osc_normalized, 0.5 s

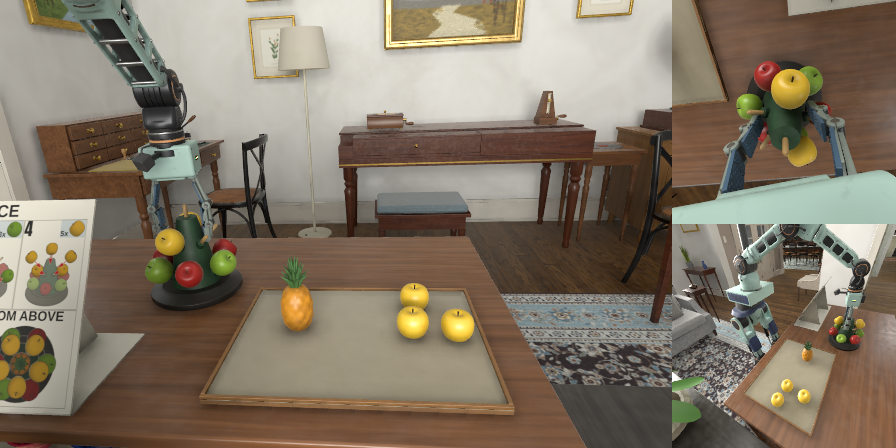R 669 64 136, 4 0 -100, -20 98 -1, 76. Base. Camera -77 -361 417, 93 14 -33, 14 -99 -5

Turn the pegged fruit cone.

[-0.008, 0.029, 0.001, 0.022, 0.005, -0.475, -0.05, 0.000, 0.000, 0.000]
